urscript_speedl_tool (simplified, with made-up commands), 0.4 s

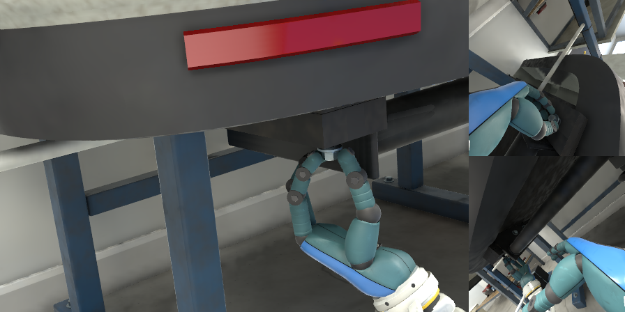R 294 265 643, -86 -1 -50, -50 0 86, 96, tips 15 -12 123, 21 106 124, 4 106 125. L 70 184 609, -1 -100 0, 87 0 -50, 12, tips 15 -31 124, 24 -58 123, 6 -58 123. Base. Camera 363, -3 27 96, 99 11 0

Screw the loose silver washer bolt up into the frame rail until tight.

right: speedl(in_tool([0.000, 0.000, 0.001, 0.00, 0.00, 0.00]), a=5)
right: rq_move(0)
right: set_thumb([0.000, 0.000, 0.000])
right: set_index([0.000, 0.000, 0.000])
right: set_middle([0.000, 0.000, 0.000])
left: speedl(in_tool([0.003, 0.002, -0.002, 0.00, 0.02, -1.53]), a=5)
left: rq_move(237)
left: set_thumb([-0.004, -0.013, -0.002])
left: set_index([-0.002, 0.000, 0.003])
left: set_middle([0.002, 0.002, 0.004])
set_base([0.000, 0.000, 0.000])
